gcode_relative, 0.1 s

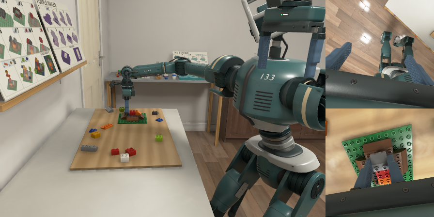R 341 -677 872, 1 -1 -100, -37 -93 1, 30. L 325 273 1236, 0 0 -100, 0 -100 0, 110. Base. Camera 826 656 1310, -45 -84 -29, -89 46 3

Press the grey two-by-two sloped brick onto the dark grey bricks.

T1 G91 G1 X0.7 Y-0.1 Z-3.9 A0.0 B0.0 C0.0 S17.3
